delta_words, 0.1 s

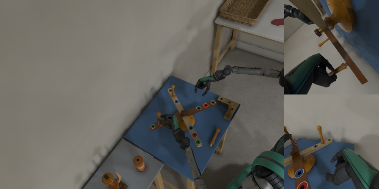R 189 1305 939, -38 76 -53, -81 1 58, 21, tips 15 22 124, 15 73 126, 6 43 74, -10 40 66, -21 39 59. L -75 1250 736, -90 2 43, -43 2 -90, 3, tips 16 -34 124, 16 -59 126, 7 -45 63, -10 -42 56, -22 -42 51. Base. Camera 1401, -12 80 59, 99 15 0

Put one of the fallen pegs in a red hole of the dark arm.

R right 0 close 1t500500500i500499500m500500500r500500500l500500500 L down 8 close 3t501490497i501510497m500500500r500500500l500500500 B500500500
